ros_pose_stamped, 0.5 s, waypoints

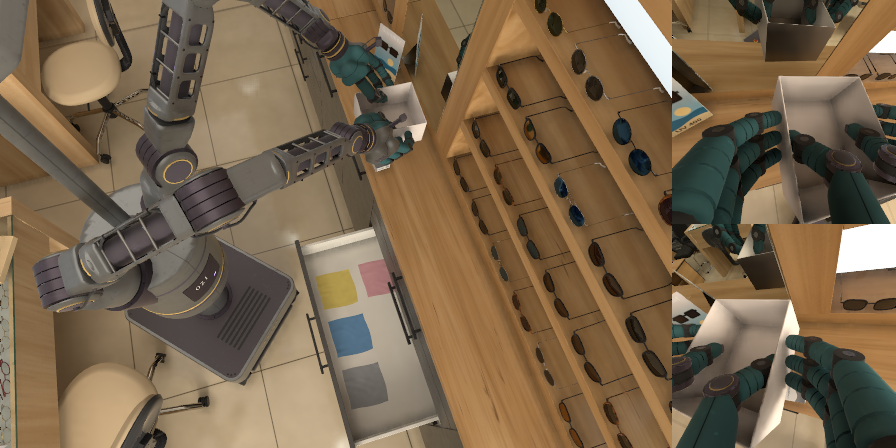R 509 694 601, 20 67 -71, 81 -53 -27, 2, tips 0 -16 231, 37 15 234, 0 14 234, -37 14 234. L 392 819 609, 60 22 -77, 55 -82 19, 0, tips 0 13 232, 37 -16 234, 0 -16 234, -37 -16 234. Camera 741 -129 1883, -18 33 -93, 88 48 0
right_pose: {position: {x: 0.5092, y: 0.6943, z: 0.6011}, orientation: {x: -0.837, y: -0.397, z: -0.253, w: 0.280}}
right_gripper: {position: 0.0020}
right_thumb: {thumb_x: 0.0000, thumb_y: -0.0158, thumb_z: 0.2314}
right_index: {index_x: 0.0368, index_y: 0.0148, index_z: 0.2340}
right_middle: {middle_x: 0.0000, middle_y: 0.0145, middle_z: 0.2340}
right_ring: {ring_x: -0.0368, ring_y: 0.0138, ring_z: 0.2340}
left_pose: {position: {x: 0.3916, y: 0.8193, z: 0.6091}, orientation: {x: -0.891, y: -0.304, z: -0.337, w: 0.006}}
left_gripper: {position: 0.0002}
left_thumb: {thumb_x: 0.0000, thumb_y: 0.0127, thumb_z: 0.2318}
left_index: {index_x: 0.0368, index_y: -0.0158, index_z: 0.2341}
left_middle: {middle_x: 0.0000, middle_y: -0.0158, middle_z: 0.2341}
left_ring: {ring_x: -0.0368, ring_y: -0.0158, ring_z: 0.2341}

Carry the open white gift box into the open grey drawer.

right_pose: {position: {x: 0.6467, y: 0.5879, z: 0.6684}, orientation: {x: -0.851, y: -0.365, z: -0.263, w: 0.270}}
right_gripper: {position: 0.0000}
right_thumb: {thumb_x: 0.0000, thumb_y: -0.0089, thumb_z: 0.2285}
right_index: {index_x: 0.0369, index_y: 0.0127, index_z: 0.2337}
right_middle: {middle_x: 0.0000, middle_y: 0.0121, middle_z: 0.2334}
right_ring: {ring_x: -0.0369, ring_y: 0.0111, ring_z: 0.2329}
left_pose: {position: {x: 0.5407, y: 0.7241, z: 0.6754}, orientation: {x: -0.903, y: -0.261, z: -0.340, w: -0.014}}
left_gripper: {position: 0.0000}
left_thumb: {thumb_x: 0.0000, thumb_y: 0.0047, thumb_z: 0.2282}
left_index: {index_x: 0.0369, index_y: -0.0121, index_z: 0.2326}
left_middle: {middle_x: 0.0000, middle_y: -0.0125, middle_z: 0.2328}
left_ring: {ring_x: -0.0369, ring_y: -0.0122, ring_z: 0.2328}
